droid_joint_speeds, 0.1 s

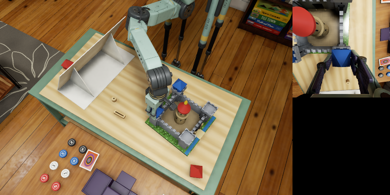R joints 10 110 -89 65 -72 100 -31, 788 249 151, 0 0 -100, 100 -6 0, 50. Torso joints 601. Base. Camera 1125 458 985, -38 -29 -88, -61 79 0

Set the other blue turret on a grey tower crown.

[0.00, 0.00, 0.00, 0.00, 0.00, 0.00, 0.00, 0.48, 0.000, 0.000, 0.000, 0.00]
